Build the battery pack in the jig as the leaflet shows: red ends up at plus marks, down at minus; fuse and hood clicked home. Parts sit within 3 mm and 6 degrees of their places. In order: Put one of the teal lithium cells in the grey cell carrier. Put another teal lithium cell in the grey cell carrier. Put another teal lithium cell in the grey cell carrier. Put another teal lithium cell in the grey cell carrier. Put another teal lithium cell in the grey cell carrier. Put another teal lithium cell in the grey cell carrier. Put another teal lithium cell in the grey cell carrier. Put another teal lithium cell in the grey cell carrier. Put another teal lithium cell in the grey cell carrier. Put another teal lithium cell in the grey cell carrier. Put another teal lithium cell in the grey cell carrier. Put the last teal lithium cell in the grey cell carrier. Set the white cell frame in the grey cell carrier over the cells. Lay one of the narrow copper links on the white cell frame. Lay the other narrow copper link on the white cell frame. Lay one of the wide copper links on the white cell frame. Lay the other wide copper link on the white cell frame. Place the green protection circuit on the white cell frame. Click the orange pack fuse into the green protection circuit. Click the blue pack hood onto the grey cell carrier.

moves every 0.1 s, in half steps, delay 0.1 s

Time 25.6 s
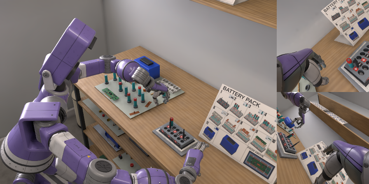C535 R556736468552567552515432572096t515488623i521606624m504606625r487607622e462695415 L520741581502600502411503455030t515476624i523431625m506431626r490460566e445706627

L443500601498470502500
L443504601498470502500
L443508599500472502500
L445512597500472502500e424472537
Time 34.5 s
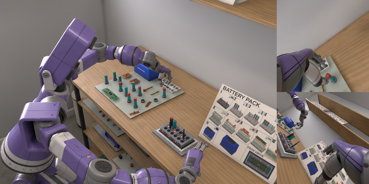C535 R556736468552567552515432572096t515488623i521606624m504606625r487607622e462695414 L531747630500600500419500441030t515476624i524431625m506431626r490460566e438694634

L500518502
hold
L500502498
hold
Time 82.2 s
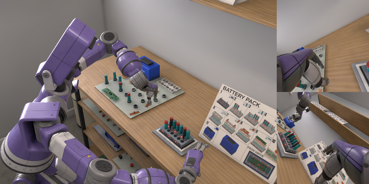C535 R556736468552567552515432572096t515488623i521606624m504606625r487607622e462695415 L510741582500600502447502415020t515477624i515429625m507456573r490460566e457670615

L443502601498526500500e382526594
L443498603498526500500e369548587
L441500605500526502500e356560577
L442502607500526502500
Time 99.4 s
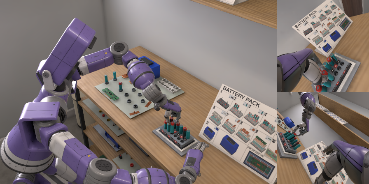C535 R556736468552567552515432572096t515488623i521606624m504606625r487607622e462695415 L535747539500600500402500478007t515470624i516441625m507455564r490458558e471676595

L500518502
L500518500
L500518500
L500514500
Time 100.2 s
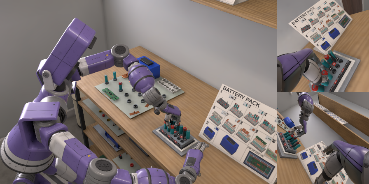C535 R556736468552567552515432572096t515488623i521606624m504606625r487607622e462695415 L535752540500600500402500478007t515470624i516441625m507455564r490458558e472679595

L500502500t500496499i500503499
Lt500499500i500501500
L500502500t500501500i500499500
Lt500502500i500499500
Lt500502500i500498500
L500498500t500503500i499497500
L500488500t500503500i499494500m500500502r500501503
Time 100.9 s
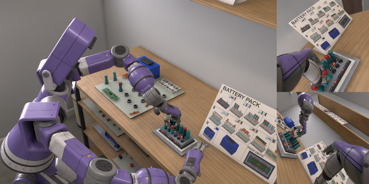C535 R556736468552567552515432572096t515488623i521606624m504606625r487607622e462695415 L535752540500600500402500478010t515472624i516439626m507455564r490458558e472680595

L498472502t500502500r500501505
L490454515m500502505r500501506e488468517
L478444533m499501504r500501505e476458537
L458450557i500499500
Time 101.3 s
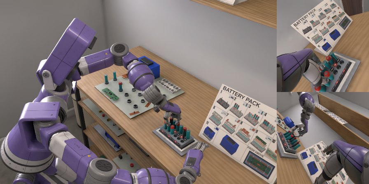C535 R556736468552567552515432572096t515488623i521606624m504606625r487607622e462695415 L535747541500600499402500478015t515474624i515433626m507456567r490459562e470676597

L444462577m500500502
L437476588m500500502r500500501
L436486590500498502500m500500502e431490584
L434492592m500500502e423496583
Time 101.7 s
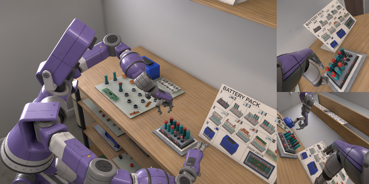C535 R556736468552567552515432572096t515488623i521606624m504606625r487607622e462695415 L523738557500600499402500478016t515475624i515432626m506457571r490460566e456671616

L432494592500498502500m500500502e415506582
L432500594m500500502e408514577
L434502592
L434504592500498500500
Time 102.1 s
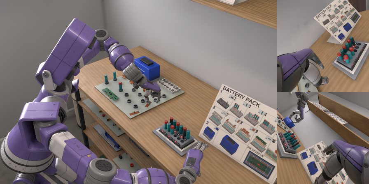C535 R556736468552567552515432572096t515488623i521606624m504606625r487607622e462695415 L509737576500600499403500477015t515475624i515432626m506457573r490460566e437673633

L434504592
L434504592502498502500
L434504594502498502500
L434504592
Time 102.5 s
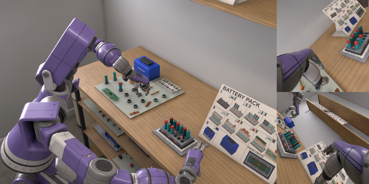C535 R556736468552567552515432572096t515488623i521606624m504606625r487607622e462695415 L495738596500600500403500476015t515475624i515432626m506457574r490460566e412683643

L436502590500498500500
L432502594e373570496
L434502592500498502500e388570485
L436504592
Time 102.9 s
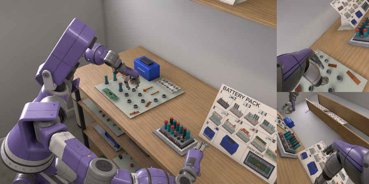C535 R556736468552567552515432572096t515488623i521606624m504606625r487607622e462695415 L483738612501600500403500475015t515475624i515432626m506457574r490460566e392694644

L434504594500498502500
L432504594e411548464
L434504590502498500500e429538464
L434504592e440532465
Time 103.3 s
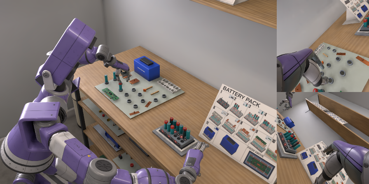C535 R556736468552567552515432572096t515488623i521606624m504606625r487607622e462695415 L467739634500600499404500474015t515475624i515432626m506457574r490460566e369707635

L434504592e448524468
L434504592500498500500e458518470
L434510594e467514476
L436514592e476510481
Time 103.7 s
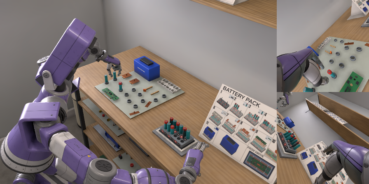C535 R556736468552567552515432572096t515488623i521606624m504606625r487607622e462695415 L453740653501600500404501473015t515475624i515432626m506457574r490460566e359712629

L436518590e482512484
L444526579502498500500
L457534561
L474534535
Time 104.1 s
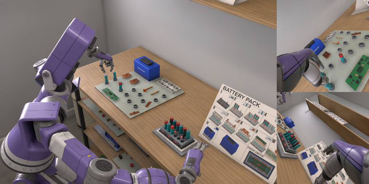C535 R556736468552567552515432572096t515488623i521606624m504606625r487607622e462695415 L441745670501600500404501472015t515475624i515432626m506457574r490460566e356714626

L490530515
L498518502
hold
hold
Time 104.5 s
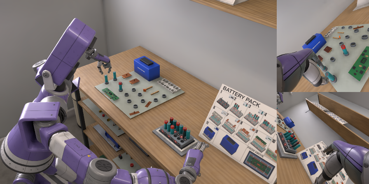C535 R556736468552567552515432572096t515488623i521606624m504606625r487607622e462695415 L438750673501600500404501472015t515475624i515432626m506457574r490460566e356714626

L502518498500500502500t500497500i500504500
L504534498t500495500i500506500e504512498
L504532498t500495500i500506500
L502520500t500495500i501507500
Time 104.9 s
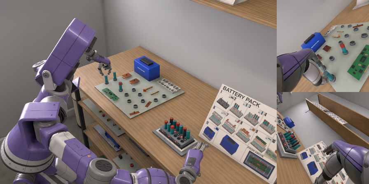C535 R556736468552567552515432572096t515488623i521606624m504606625r487607622e462695415 L439753673500600500404500472011t515472624i515435626m506457574r490460566e356715625

Lt500496500i501506500
Lt500499499i500503499
Lt501494498i501506498m500500499r500500499
Lt501492497i501507497m500500497r500500497
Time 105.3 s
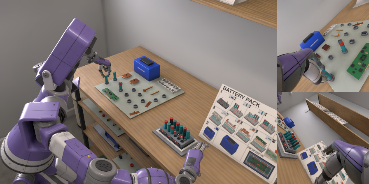C535 R556736468552567552515432572096t515488623i521606624m504606625r487607622e462695415 L439756673500600500404500472007t515470624i515440626m506457574r490460566e356716625

Li501507498
Lt501492498m500500497r500500497
Lm500500497r500500497
Lm500500497r500500497
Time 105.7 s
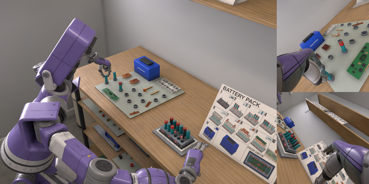C535 R556736468552567552515432572096t515488623i521606624m504606625r487607622e462695415 L439756673500600500404500472006t515469624i516440626m507457571r490460563e356716625

L500496500
L500492500i501508498m500500497r500499498
L500492500
hold
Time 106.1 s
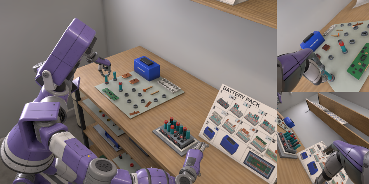C535 R556736468552567552515432572096t515488623i521606624m504606625r487607622e462695415 L439755673500600500404500472006t515469624i515440626m507456567r490459559e356716625

Lm500499498r500499498
hold
L500496500
L500480500
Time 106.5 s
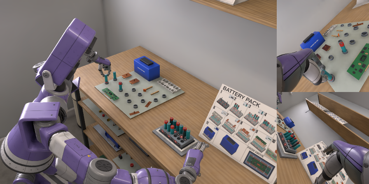C535 R556736468552567552515432572096t515488623i521606624m504606625r487607622e462695415 L439754673500600500404500472006t515469624i515440626m507455565r490458557e356716625

L504462496
L517444476e505486509
L533436454e507486511
L549442434e514486515
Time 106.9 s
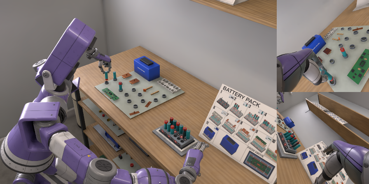C535 R556736468552567552515432572096t515488623i521606624m504606625r487607622e462695415 L441746670500600500404500472006t515469624i515440626m507455564r490458557e356714626

L558454421e518484518
L564462410500502500500e525484521
L564472408e531484525
L564476408e537480528
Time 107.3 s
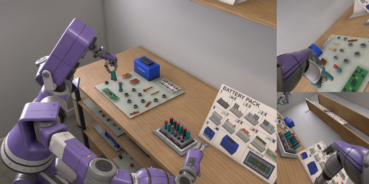C535 R556736468552567552515432572096t515488623i521606624m504606625r487607622e462695415 L453736653500600501404500472006t515469624i515440626m507455564r490458557e360710630

L566480408498502500500e548476533
L566482408e556472534
L566484406500502498500e568462535
L568484406e580458533
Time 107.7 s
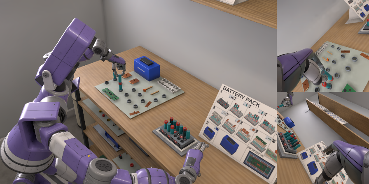C535 R556736468552567552515432572096t515488623i521606624m504606625r487607622e462695415 L467732634500600500404500473006t515469624i515440626m507455564r490458557e370705636

L566488406500502500500
L568480408500502498500
L568488404
L568484406500502498500
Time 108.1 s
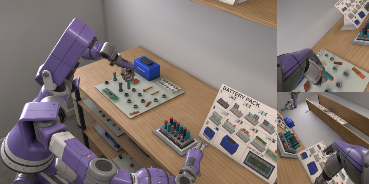C535 R556736468552567552515432572096t515488623i521606624m504606625r487607622e462695415 L481729615500600501403500474006t515469624i515440626m507455564r490458557e388695643

L566484408
L566484406
L566484408500502498500e615440471
L568484406e614438459
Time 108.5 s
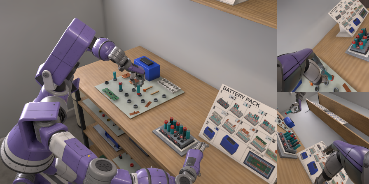C535 R556736468552567552516432572096t515488623i521606624m504606625r487607622e462695415 L497726593501600501403501475006t515469624i515440626m507455564r490458557e419678641

L566484406
L566484406500502500500
L566486408
L566486408500502498500e590472427
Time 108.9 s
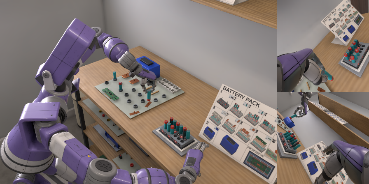C535 R556736468552567552516432572096t515488623i521606624m504606625r487607622e462695415 L511723573500600501403501476006t515469624i515440626m507455564r490458557e442669628

L566490408500502498500e582474422
L566494406e577480417
L566502406500502498500e571492416
L566514408e567504412
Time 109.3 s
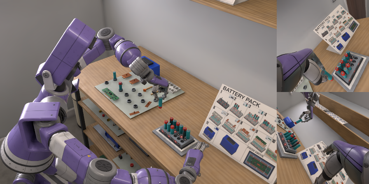C535 R556736468552567552515432572096t515488623i521606624m504606625r487607622e462695415 L525722554501600501403501478006t515469624i515440626m507455564r490458557e459665611

L563530412500502498500e561516413
L558552421e555528415
L547572434e544540427
L533582456e532546448
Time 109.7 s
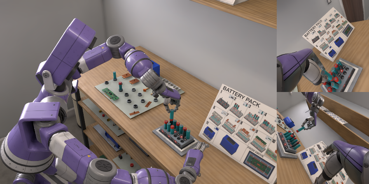C535 R556736468552567552515432572096t515488623i521606624m504606625r487607622e462695415 L537731537501600502402501478006t515469624i515440626m507455564r490458557e470670593

L518582480e519544474
L508560495
L500544502
L500518502t500493499i501508497
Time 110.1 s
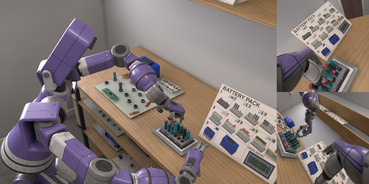C535 R556736468552567552515432572096t515488623i521606624m504606625r487607622e462695415 L539744534501600501402502478006t515469624i515440626m507455564r490458557e473677589

hold
hold
hold
L502504500498500504500
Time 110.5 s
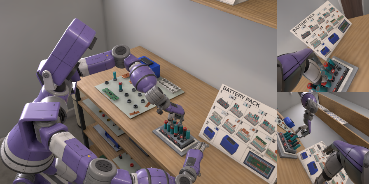C535 R556736468552567552515432572096t515488623i521606624m504606625r487607622e462695415 L539746534502600501402502478007t515470625i516441625m507455564r490458557e473678589

L502508500497500508500
L502516500
L502522500
L500526500
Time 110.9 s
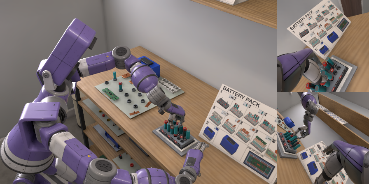C535 R556736468552567552515432572096t515488623i521606624m504606625r487607622e462695415 L539748534498600500402498478007t515470625i516441625m507455564r490458557e474679589

L500524500
L500514500t502492498i501506498
hold
hold
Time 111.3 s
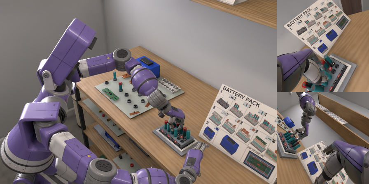C535 R556736468552567552515432572096t515488623i521606624m504606625r487607622e462695415 L539752534498600500402498478007t515469625i516440625m507455564r490458557e474682589

L500502500t501494499i501505499
Lt500498500i500502500
Lt500501500i499500500
L500500500t500502500i500499500
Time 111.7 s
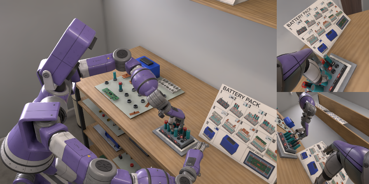C535 R556736468552567552515432572096t515488623i521606624m504606625r487607622e462695415 L539752534498600500402498478008t515470625i515439626m507455564r490458557e474682589

Lt500502500i500498500
L500498500t500502500
L500488500t500505500i500494500m500500502r500500501
L498474504t500503500m500502504r500501505
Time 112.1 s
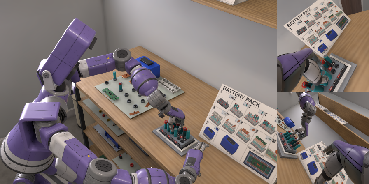C535 R556736468552567552515432572096t515488623i521606624m504606625r487607622e462695415 L539752534498600500402498478011t515472625i515437626m507455564r490458557e474682589

L486464522m500502504r500501505
L472460541500498500500m500501504r500501505e479464545
L457464567500490500500m500501503r500501504
L447476582500482500500m500500502r500501503
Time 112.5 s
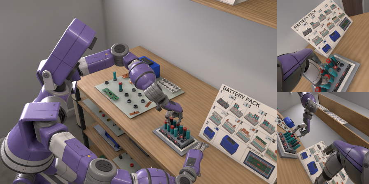C535 R556736468552567552515432572096t515488623i521606624m504606625r487607622e462695415 L536745540499600500403499477015t515475625i516432626m507457570r490459563e472677594

L442486591500476502500m500500502r500500502
L442490591502476502500m500500502e454486572
L440494591502476500500e451488566
L440496591500476500500m499499502e445496569
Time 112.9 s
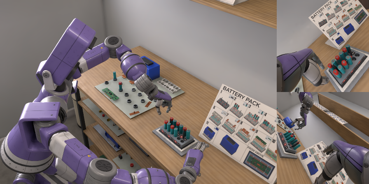C535 R556737468552567552515432572096t515488623i521606624m504606625r487607622e462695415 L522742560499600500408499460015t515475625i516432626m507458572r490460566e460673613

L438496596500476502500e439502569
L440500593500476502500e435504562
L440500593502476500500e432508560
L440500593502476500500e426512559
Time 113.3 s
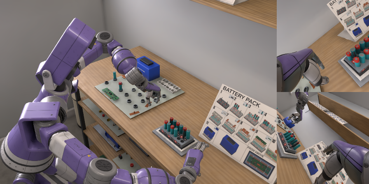C535 R556737468552568552516432572096t515488623i521606624m504606625r487607622e462695415 L509741580499600500417499445015t515475625i516432626m506457574r490460566e446674627

L442498591500476502500e423514553
L440500593500474502500e417520552
L440500591500476500500e412522544
L442498591502476500500
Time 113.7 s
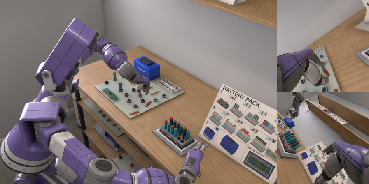C535 R556736468552567552515432572096t515488623i521606624m504606625r487607622e462695415 L497741599500600499428499431016t515475625i516432626m506457574r490460566e428678638

L440500591502476502500
L440500591500476502500
L442502591500478500500
L442502591502478500500
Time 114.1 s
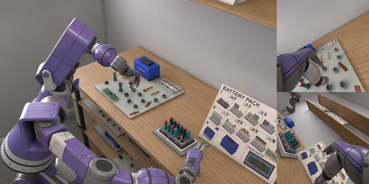C535 R556736468552567552515432572096t515488623i521606624m504606625r487607622e462695415 L484741618500600499440499420016t515475625i516432626m506457574r490460566e409686643

L440504593502476500500
L440506591502476500500
L442510589500476500500e418544491
L444514589500478500500e424546486
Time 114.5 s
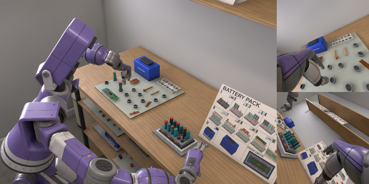C535 R556736468552567552515432572096t515488623i521606624m504606625r487607622e462695415 L473742635500600500453500412016t515475625i516432626m506457574r490460566e394692644

L450522576
L459530561502496500500
L476534537
L492530517
